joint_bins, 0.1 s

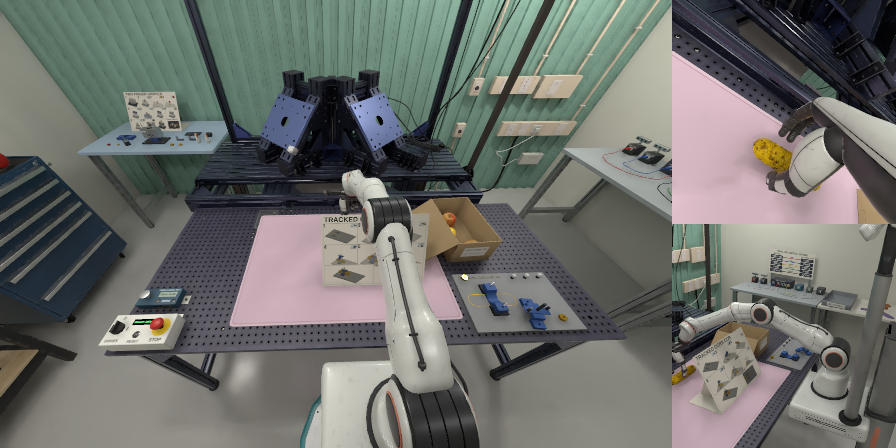R joints -5 63 55 -15 41 -2, 861 85 61, -17 1 -99, 99 -2 -17, 72, tips 21 20 176, 33 113 178, 9 113 178, -14 57 94, -30 55 85. Torso joints 579. Base. Camera 25 155 848, 71 -2 -71, -3 -100 0

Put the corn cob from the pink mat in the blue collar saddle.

128 131 126 128 127 128 135 128 128 128 128 128 128 128 128 128 128 128 128 128 128 128 128 128 128 128
